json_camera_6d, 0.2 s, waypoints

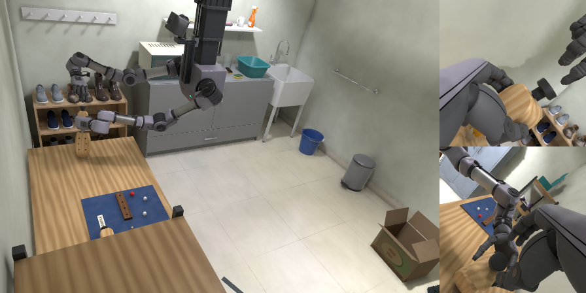R -798 -272 1770, -7 98 18, 65 18 -74, 53, tips 15 13 125, 24 81 126, 5 81 126, -11 40 66, -27 38 60. L -803 -172 1786, -34 -27 90, 93 1 36, 50, tips 15 -15 124, 24 -81 126, 5 -80 126, -12 -43 56, -28 -40 51. Base. Camera 1200, 18 -82 -54
{"right": {"position": [-0.798, -0.272, 1.770], "rotation": [0.756, -0.070, 0.651, 0.651, 0.183, -0.736], "gripper": 0.053, "thumb": [0.015, 0.013, 0.125], "index": [0.024, 0.081, 0.126], "middle": [0.005, 0.081, 0.126], "ring": [-0.011, 0.040, 0.066], "little": [-0.027, 0.038, 0.060]}, "left": {"position": [-0.803, -0.172, 1.786], "rotation": [0.108, -0.964, -0.243, 0.933, 0.014, 0.359], "gripper": 0.050, "thumb": [0.015, -0.015, 0.124], "index": [0.024, -0.081, 0.126], "middle": [0.005, -0.080, 0.126], "ring": [-0.012, -0.043, 0.056], "little": [-0.028, -0.040, 0.051]}, "base": [0.000, 0.000, 0.000]}

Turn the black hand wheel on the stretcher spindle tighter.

{"right": {"position": [-0.798, -0.253, 1.774], "rotation": [0.765, -0.063, 0.641, 0.639, 0.196, -0.744], "gripper": 0.044, "thumb": [0.015, 0.017, 0.125], "index": [0.024, 0.076, 0.126], "middle": [0.005, 0.076, 0.125], "ring": [-0.011, 0.040, 0.066], "little": [-0.027, 0.038, 0.060]}, "left": {"position": [-0.803, -0.172, 1.786], "rotation": [0.108, -0.964, -0.243, 0.933, 0.014, 0.359], "gripper": 0.035, "thumb": [0.018, -0.050, 0.114], "index": [0.024, -0.064, 0.123], "middle": [0.004, -0.062, 0.120], "ring": [-0.012, -0.043, 0.056], "little": [-0.028, -0.040, 0.051]}, "base": [0.000, 0.000, 0.000]}
